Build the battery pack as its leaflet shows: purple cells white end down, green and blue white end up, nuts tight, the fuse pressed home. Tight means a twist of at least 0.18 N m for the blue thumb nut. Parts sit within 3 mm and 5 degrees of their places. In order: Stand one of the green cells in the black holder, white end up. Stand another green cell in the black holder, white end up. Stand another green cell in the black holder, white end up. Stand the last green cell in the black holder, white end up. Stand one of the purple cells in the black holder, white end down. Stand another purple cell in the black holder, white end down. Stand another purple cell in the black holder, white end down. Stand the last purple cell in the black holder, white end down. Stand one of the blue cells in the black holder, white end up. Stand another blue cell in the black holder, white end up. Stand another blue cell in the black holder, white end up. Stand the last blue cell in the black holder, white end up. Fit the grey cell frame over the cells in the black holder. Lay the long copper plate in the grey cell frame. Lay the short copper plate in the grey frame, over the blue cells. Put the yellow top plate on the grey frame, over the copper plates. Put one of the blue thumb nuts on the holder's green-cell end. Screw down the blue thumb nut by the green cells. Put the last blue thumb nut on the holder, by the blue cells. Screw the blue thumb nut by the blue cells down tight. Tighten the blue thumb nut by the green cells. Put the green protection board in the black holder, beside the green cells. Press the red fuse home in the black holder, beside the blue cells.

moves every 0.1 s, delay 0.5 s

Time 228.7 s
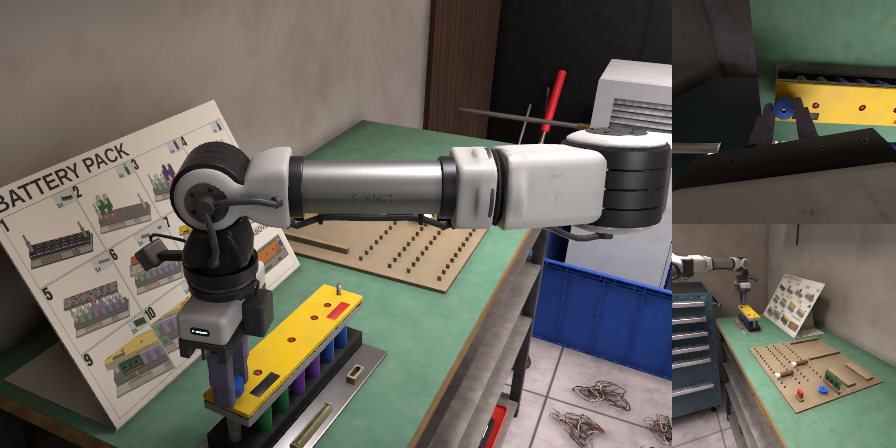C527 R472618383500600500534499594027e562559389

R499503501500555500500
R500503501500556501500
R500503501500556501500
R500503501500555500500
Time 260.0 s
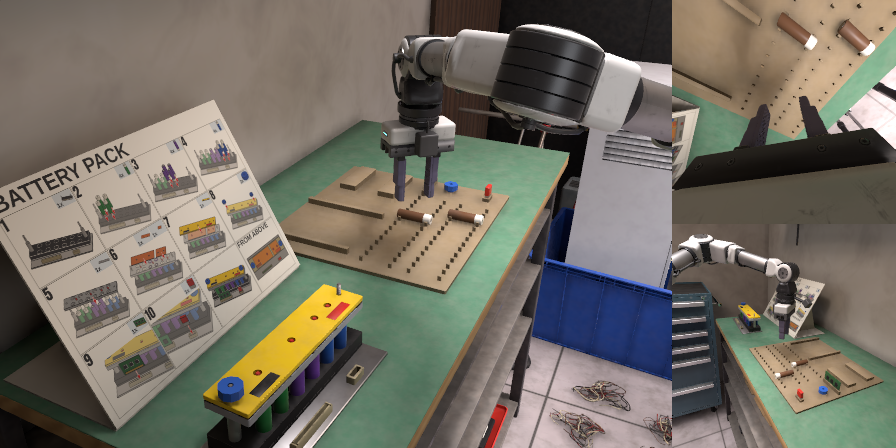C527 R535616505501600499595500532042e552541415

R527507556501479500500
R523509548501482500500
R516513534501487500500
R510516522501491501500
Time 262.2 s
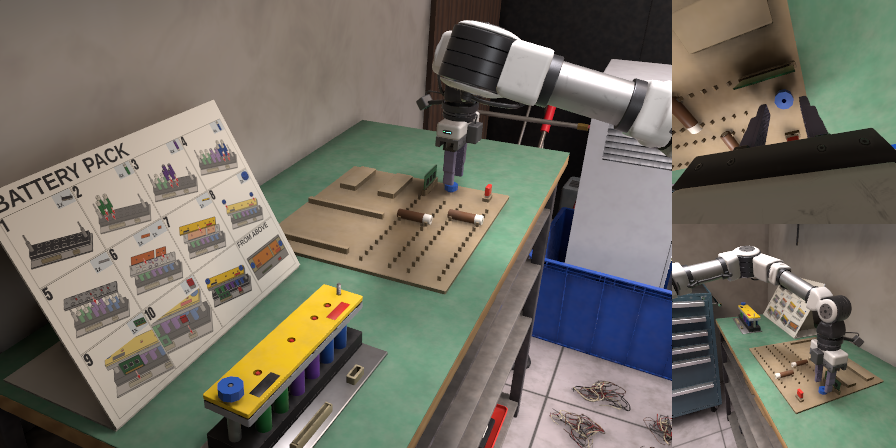C527 R560632556500600500552500586042e547550470

hold
R500500500500500500475
hold
hold
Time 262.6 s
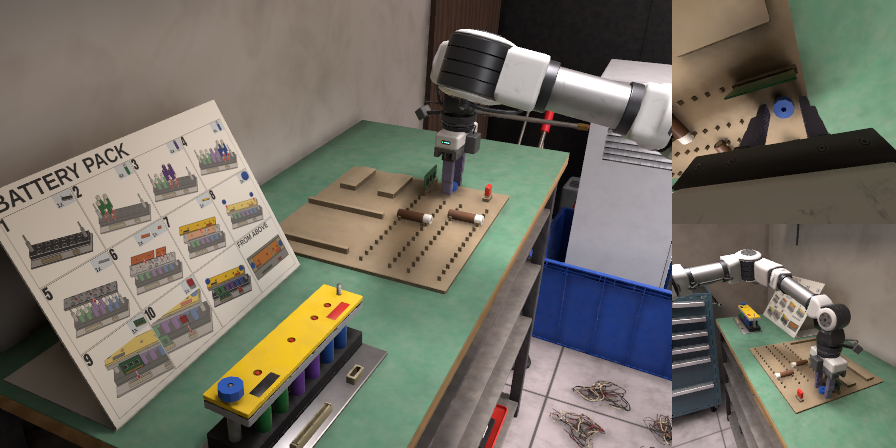C527 R560637557500600500552500585042e547553471

hold
hold
hold
hold
hold
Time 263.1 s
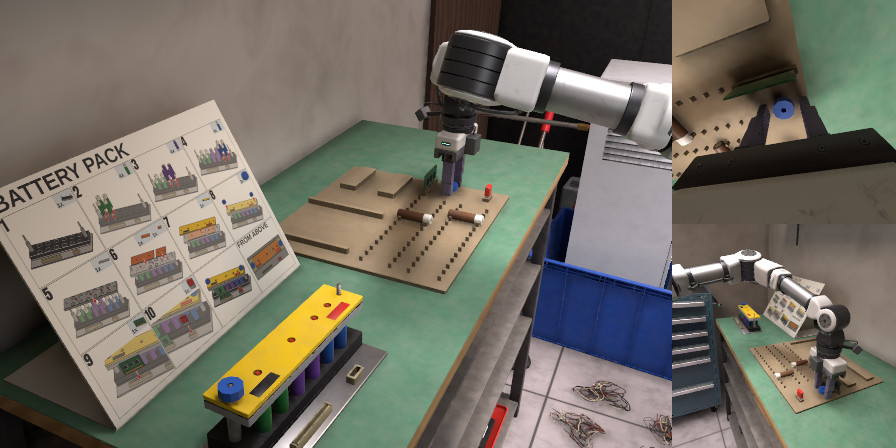C527 R560638557500600500552500586035e547553471

R500498500
R500496500
R500492500
R500487500500499500500
R499482498500498500500
R497480493500497500500
R493482484500492499500
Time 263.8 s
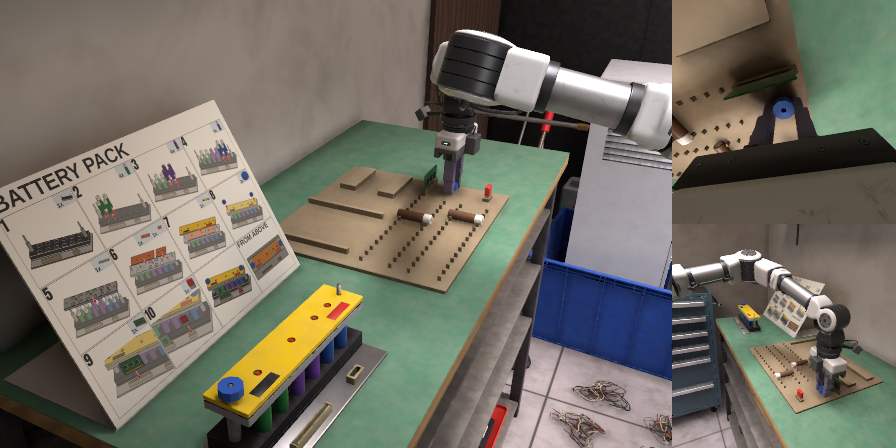C527 R560637557500600500552500586026e547553471

R488484473500485499500
R481487459500477500500
R476489449500472500500
R472490441499468499500e498495440
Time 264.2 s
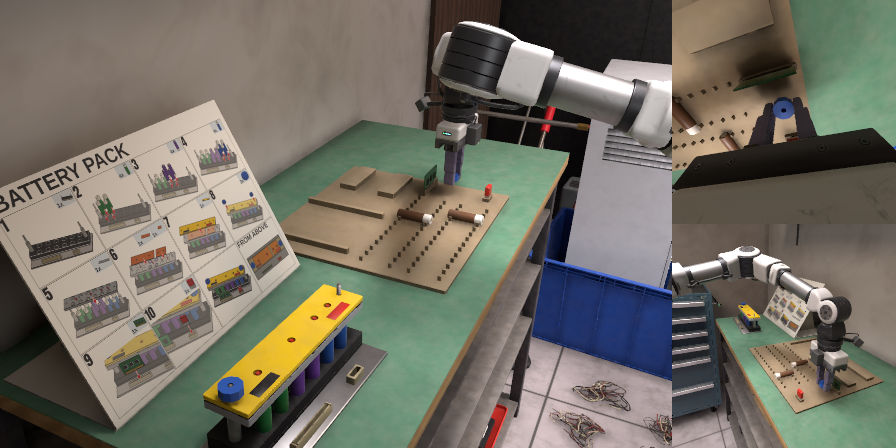C527 R560631556500600500550500587026e547550470

R470490438499466499500e500502436
R470490436499465500500e505503435
R470489436499465500500e510503436
R470489436500465500500e515500440
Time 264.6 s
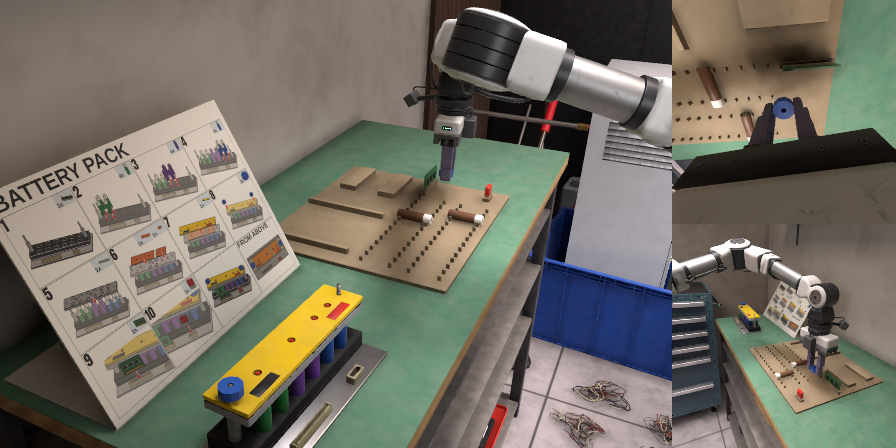C527 R554625543500600500527500596026e546544458

R470490437500465500500e520494445
R471490437500465500500e522497449
R471489437499465499500e522506451
R470489436500465499500e524504456
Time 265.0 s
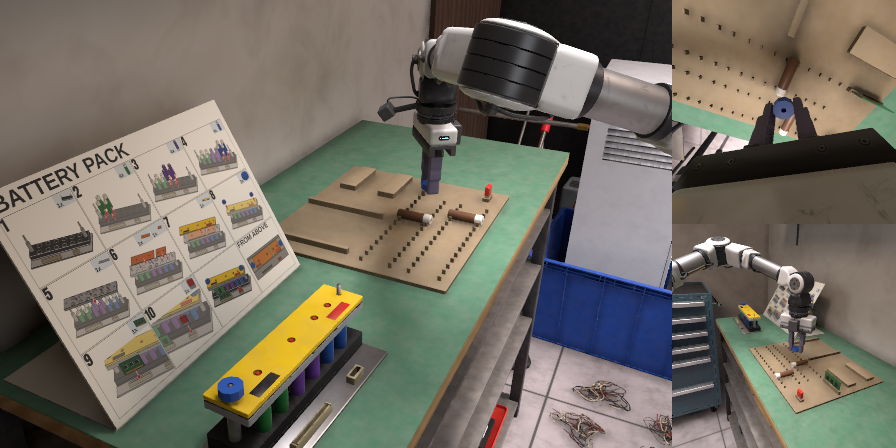C527 R542621518500600500479500598026e546543433

R470489437500465500500e526497462
R470489436499465500500
R471489437499465500500
R470490437500465500500
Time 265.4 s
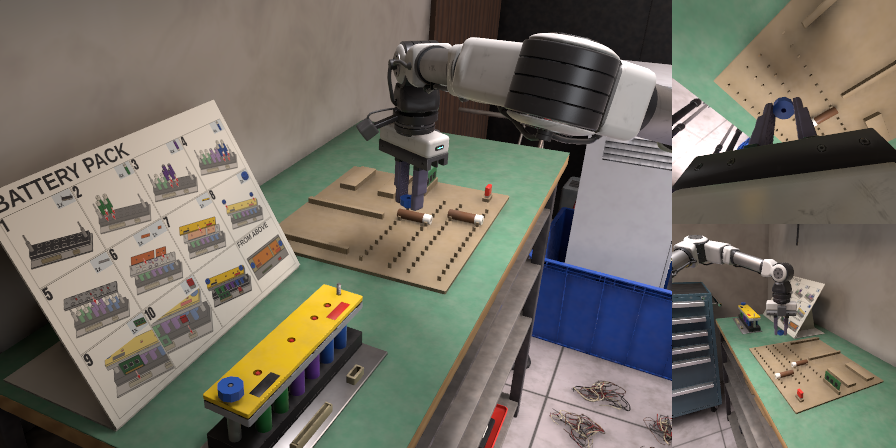C527 R529616492500600501434499575026e554542409

R471490438500466500500
R474491443500469500500
R477494451500473500500
R482501463499480500500
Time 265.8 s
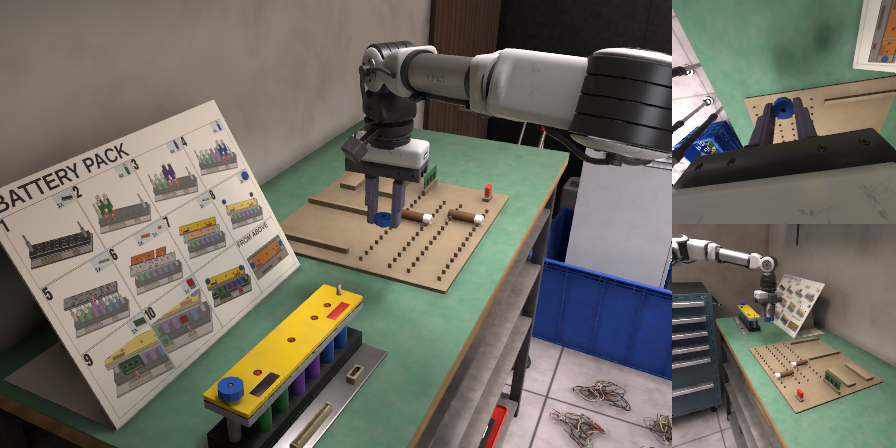C527 R517612466500600500406500534026e564542392

R488508475499486500500
R494513487500493501500
R497514494500497501500
R499510499
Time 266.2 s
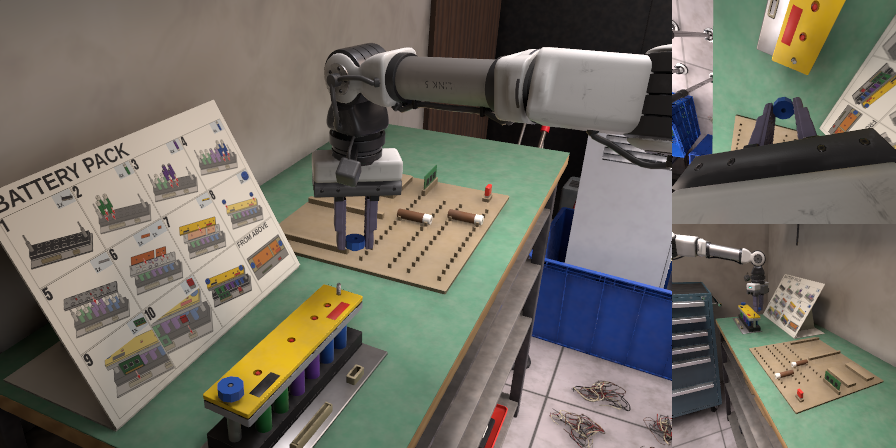C527 R505608442500600501401500488026e573540384

R500505501
hold
R500501500
hold
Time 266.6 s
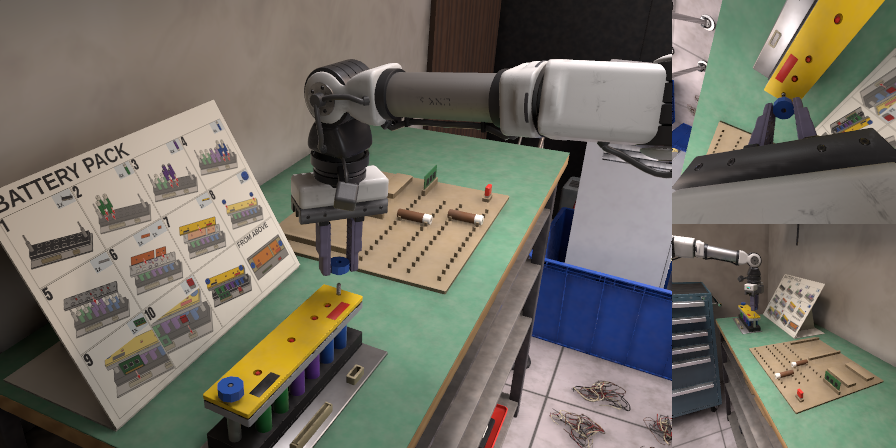C527 R501611433500600501404500471026e575540382

hold
hold
hold
hold
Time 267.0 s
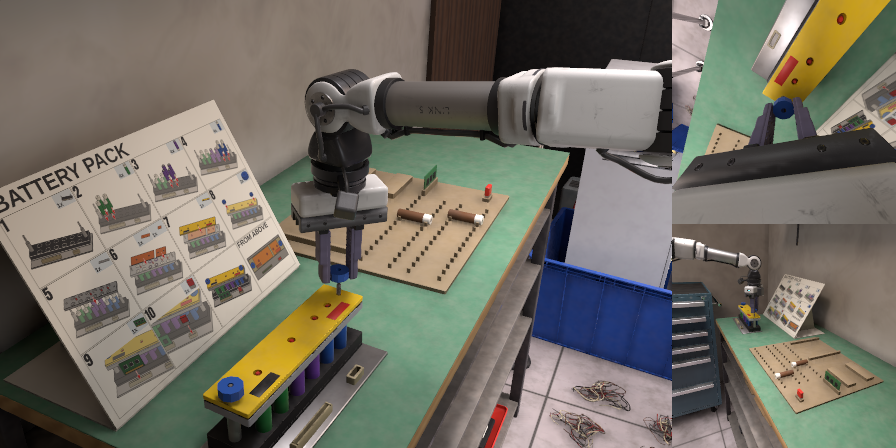C527 R500613433500600500404500470026e574542382

R501501500
R501502500
R501504500
R500505501
R500505501
R500505500
R500506499
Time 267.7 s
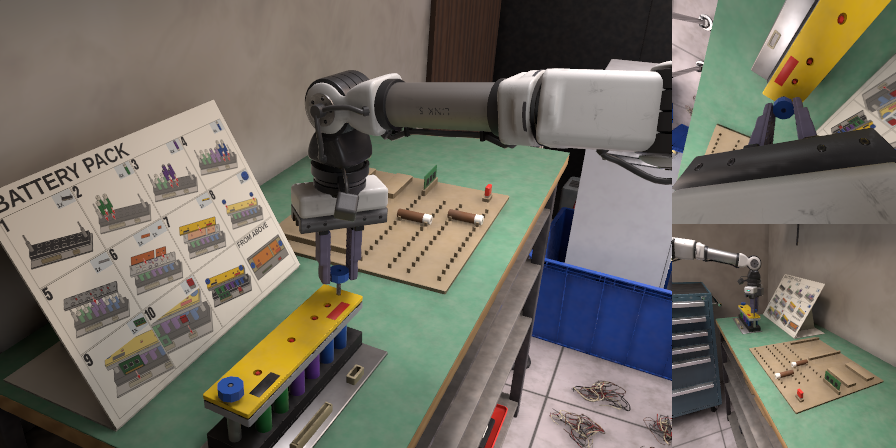C527 R501614433500600500404500470026e574542382

R500506500
R500505500
R500503500
R500502500
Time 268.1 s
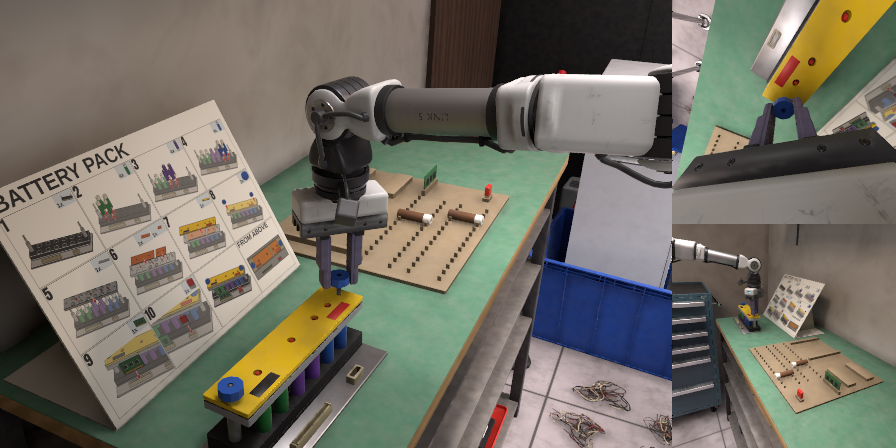C527 R501616433500600500404500470026e574542381

hold
hold
R500502500500512500500e500506498
R500502500500525500500
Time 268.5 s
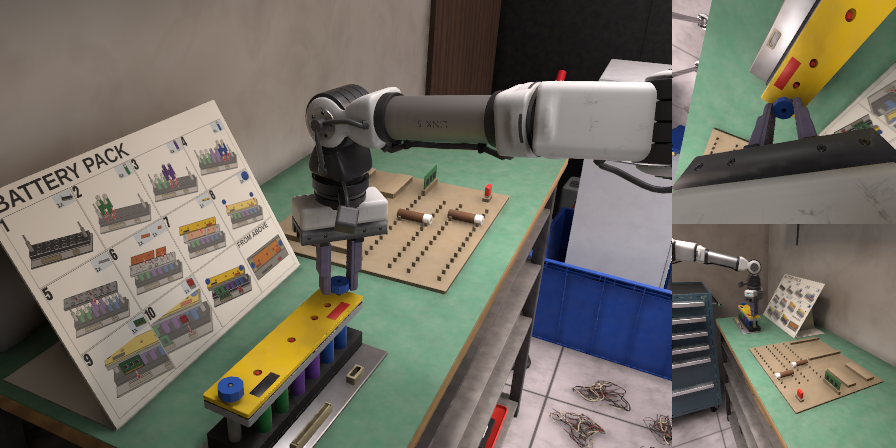C527 R501618433500600500404500470026e574543381

R500502500500539500500
R500502499499549500500
R500502499499554500500
R500502499499555500500
R499502500499555500500
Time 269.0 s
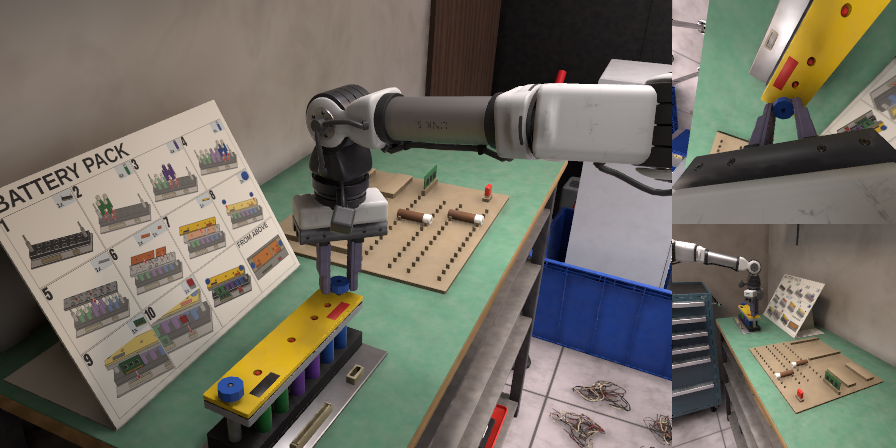C527 R501618433500600500402500481026e574544381

R499502500499555500500
R499502500500555501500
R499502500500555501500
R498502500500555500500
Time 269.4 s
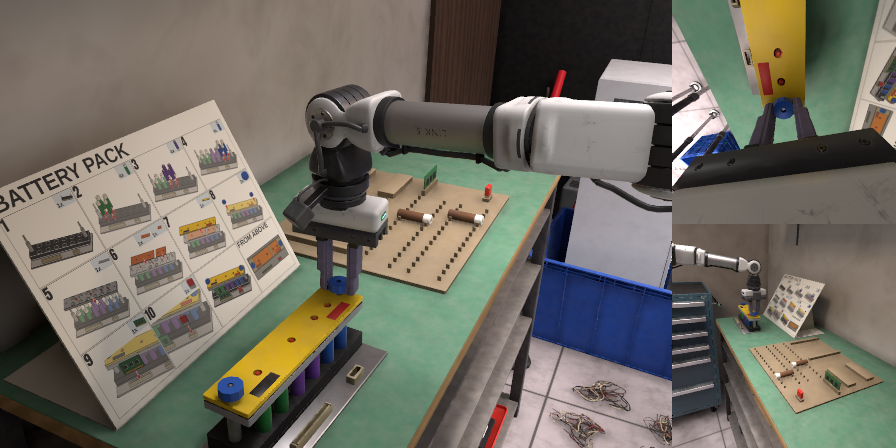C527 R501618433500600500412500547025e573548380

R498502500500555500500
R498502501500555501500
R498502501500555501500
R498502501500555501500e498511499
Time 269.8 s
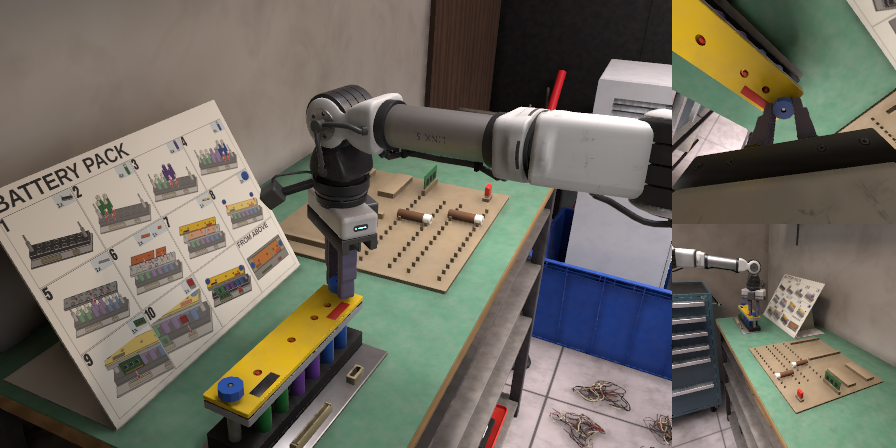C527 R501618433501600500469500595025e573551379

R499502502500555501500
R499502502500555501500
R499502502499556501500
R499502502499556501500
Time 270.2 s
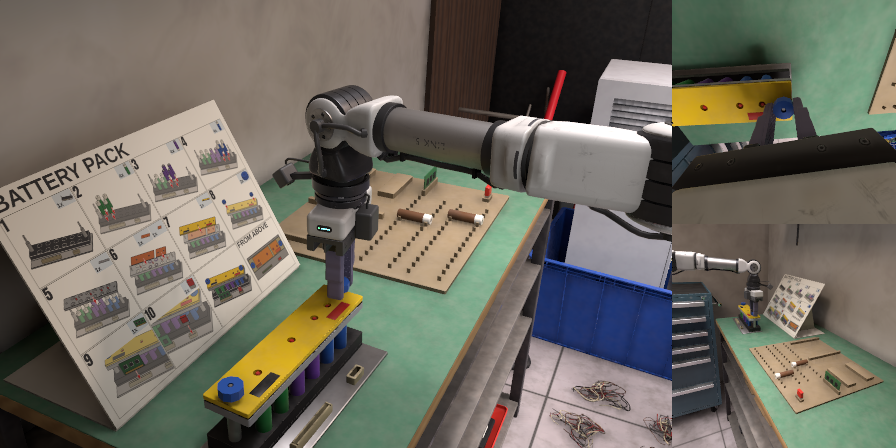C527 R501618432501600500544500590025e573554378

R500502502500555500500
R500502503500555500500
R500502503500556500500
R501502503500556500500
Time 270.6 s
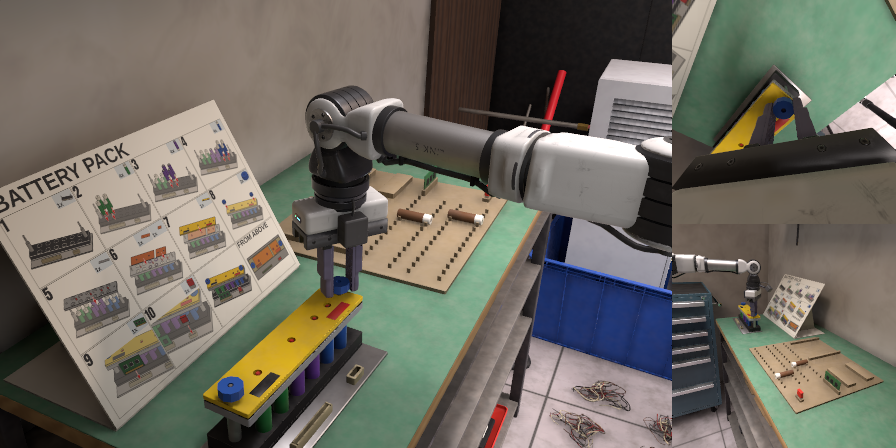C527 R501618432500600500594500533025e573558378

R501502502500555500500
R501502502500555500500
R502502502500555500500
R502502502500555500500
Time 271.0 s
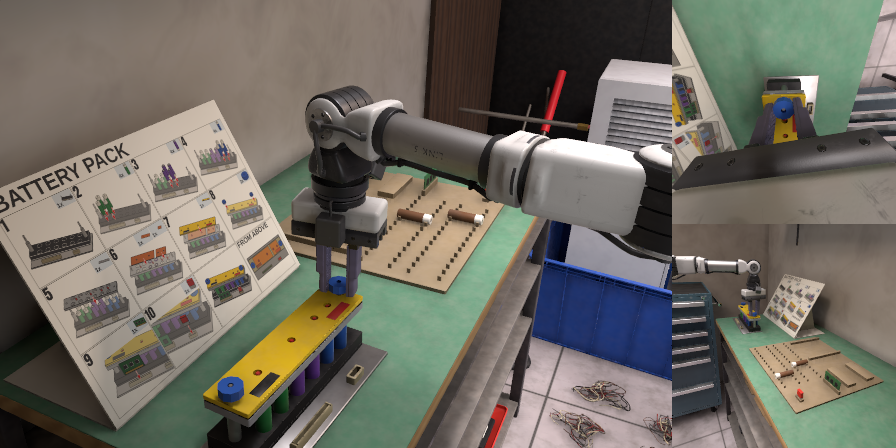C527 R501618432500600500591500458025e573560378

R502502501499554500500
R502502501499546500500
R502502501500535500500
R502502500500520500500
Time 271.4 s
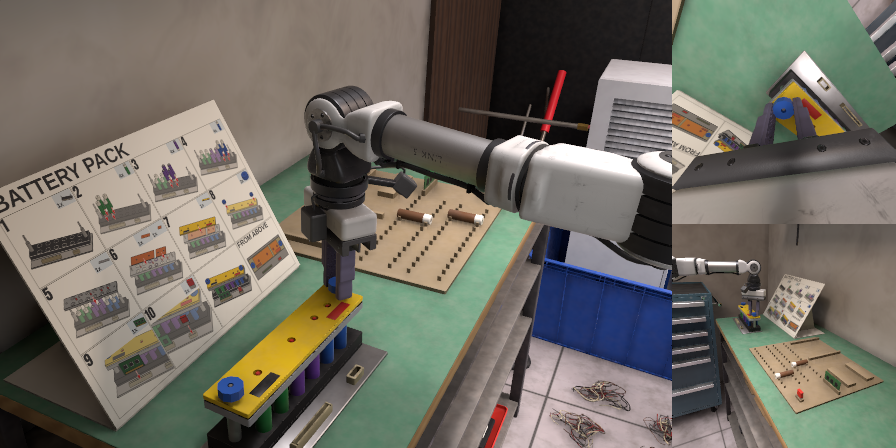C527 R500618433500600500535500406025e572561378

R502502500
hold
hold
R500500500500500500500
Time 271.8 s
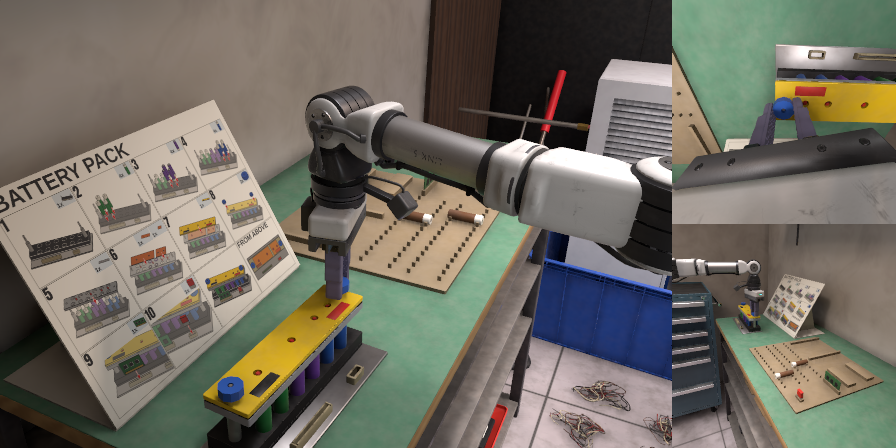C527 R500618433499600500468500405025e572563377

hold
hold
hold
R500500500500500500511
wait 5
R501500500500496500500
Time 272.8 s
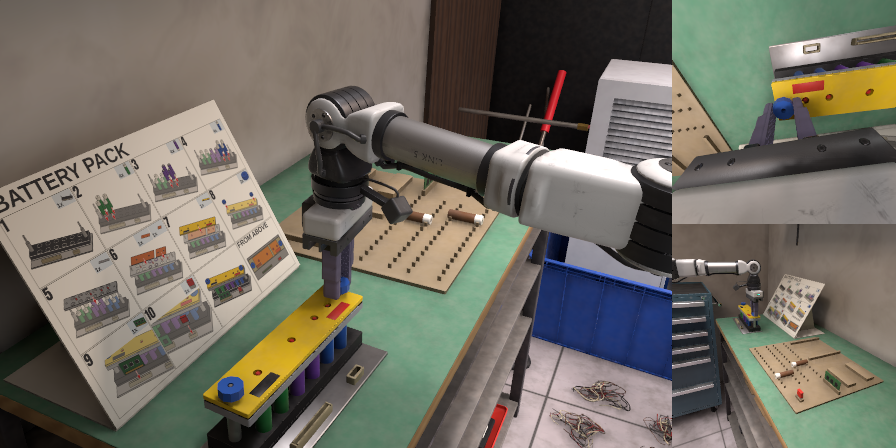C527 R500618433499600501457500410025e572563377

R501501500500485499500
R501502500500471499500
R501502500500457499500
R501501500500448500500
R500500500500444500500
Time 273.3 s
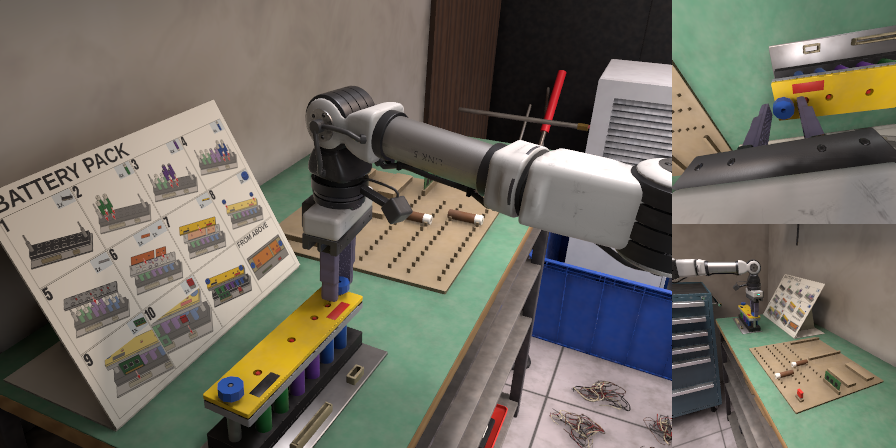C527 R500618433499600501457500410036e572563377

R500500500501443500500
R499500500501444500500
R500500500501444500500
R500499500500444500500
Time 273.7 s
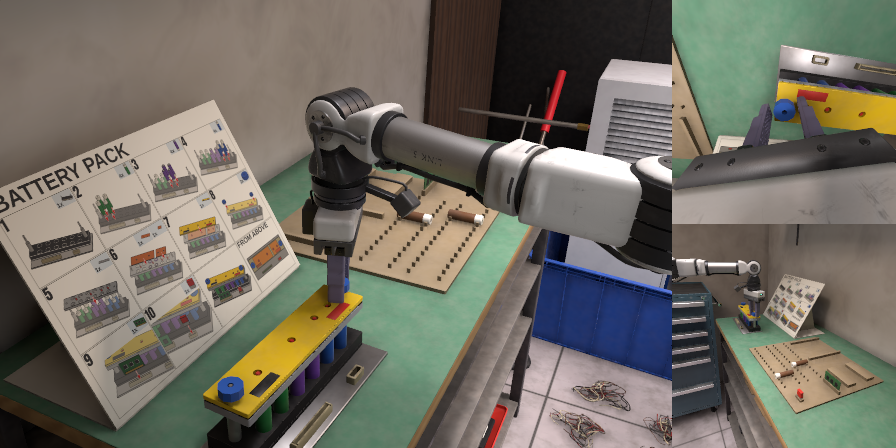C527 R501619433500600500493500400036e572562377

R500500500500444500500
R500500500500444500500
R500500500501443500500
R500500500501443500500e499498501
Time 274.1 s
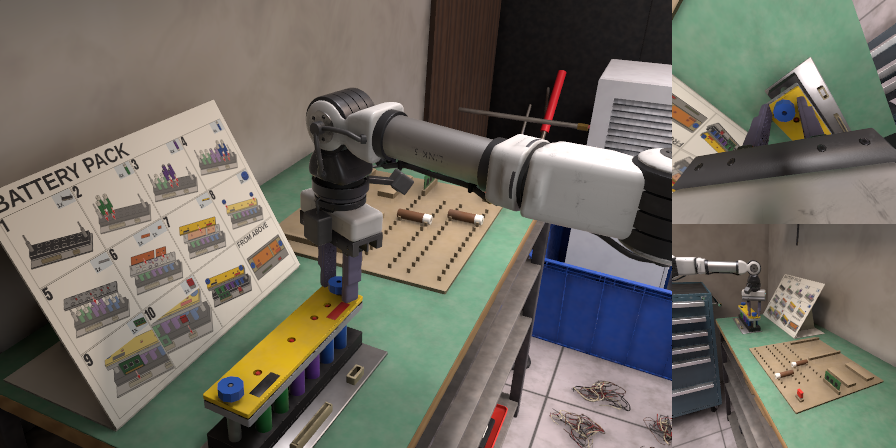C527 R501619433500600500567500426036e573560378

R500500500501444500500
R500500500500444500500
R500500500500444500500
R499500500501444500500
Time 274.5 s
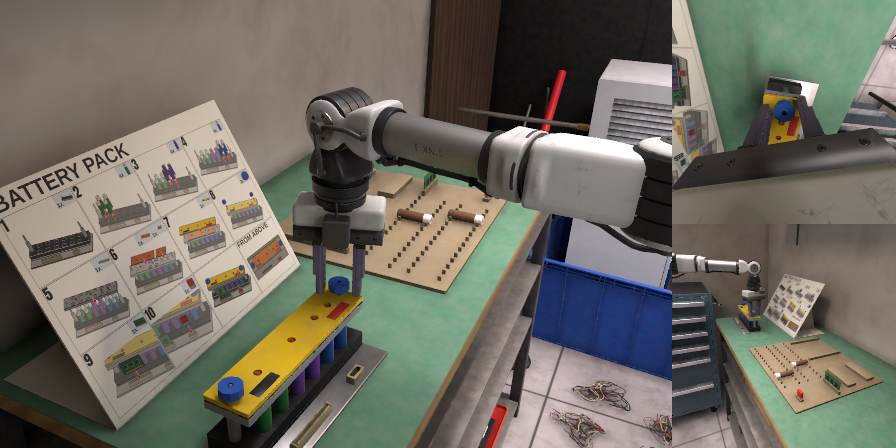C527 R501619433500600499600500496036e573557378

R500500500501444500500
R500500500500443500500
R500499500500444500500
R500499500500444500500
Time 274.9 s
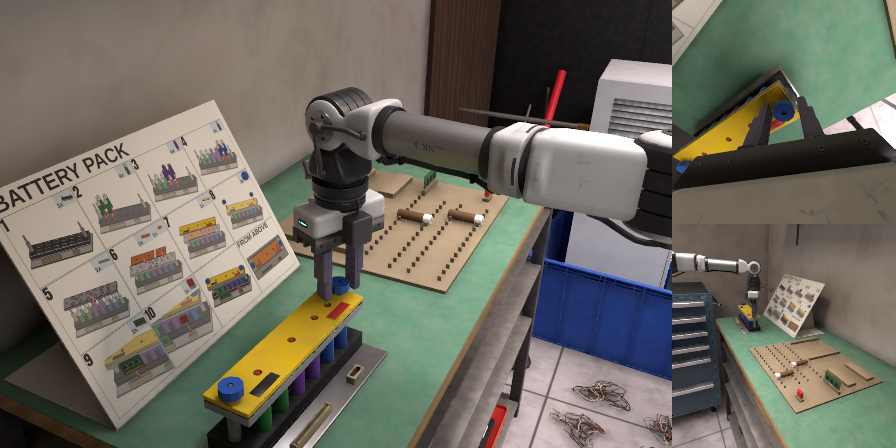C527 R501619433500600500572500569036e573556378

R500500500501444500500
R499500501501444500500
R500500500501444500500
R500500500500443500500
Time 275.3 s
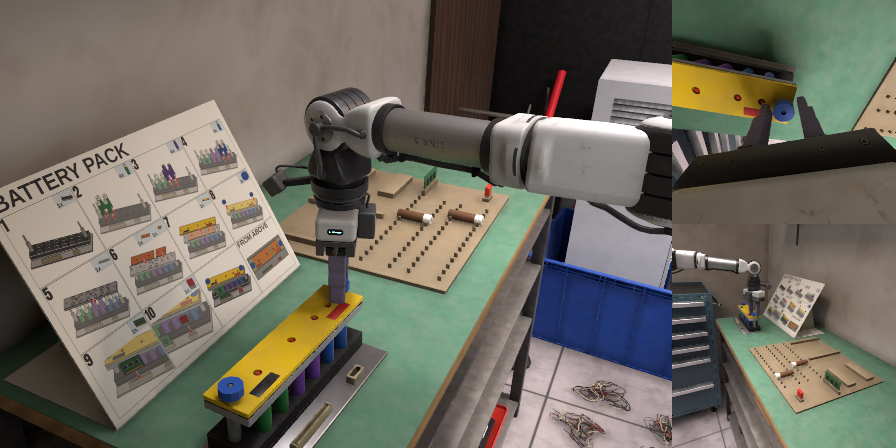C527 R501619433500600500500500600036e573552379

R500500500500443500500e501493502
R500500501501444500500
R500500500501448500500
R500499499500457500500
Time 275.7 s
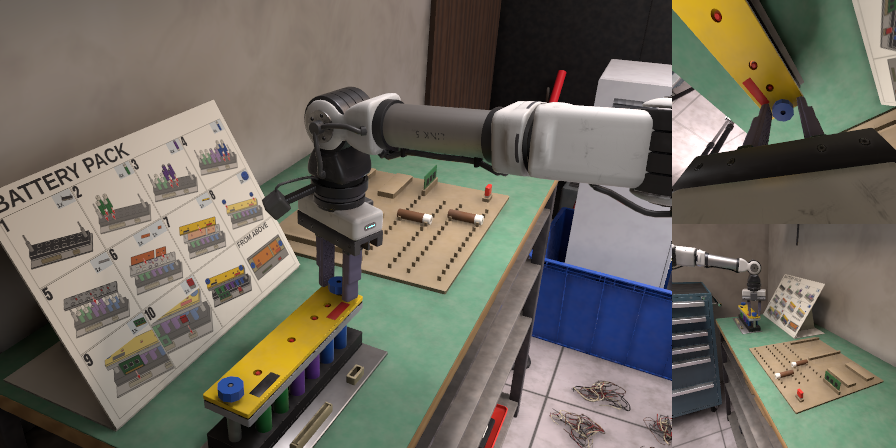C527 R501618433500600500429500570036e573548380

R500500500500469499500
R500500500500484500500
hold
R500500500500500500500
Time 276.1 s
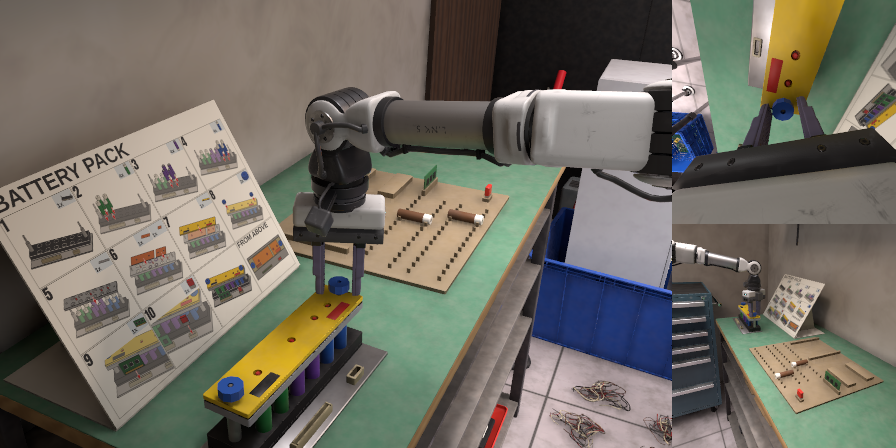C527 R501619433500600500400500497036e574545381

R500500500500501500481
hold
hold
hold
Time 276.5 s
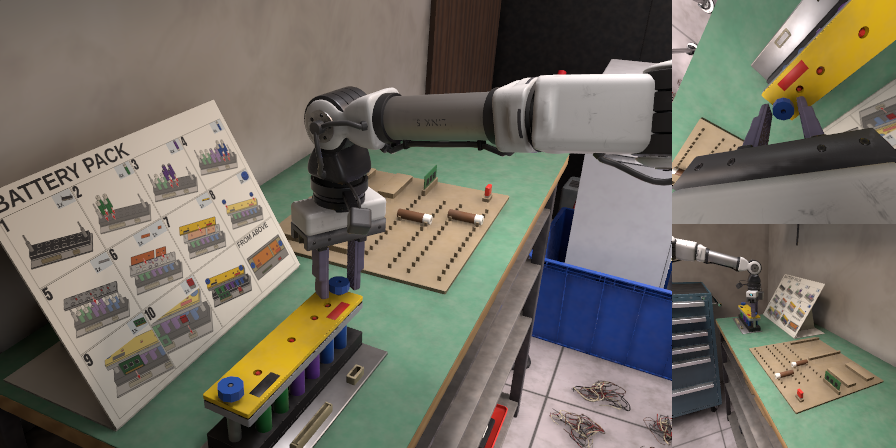C527 R501618433500600500412500453036e574542382

hold
hold
hold
hold
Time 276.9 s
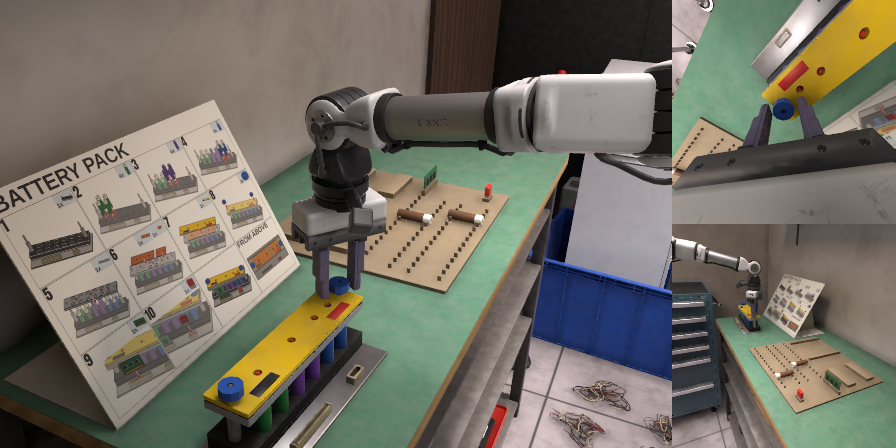C527 R501618433500600500412500453036e574542382

hold
hold
R499500500
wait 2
R499500500500512500500
R499500500500526500500
R499500500500541500500
R499500500500550500500
R499500499500555500500
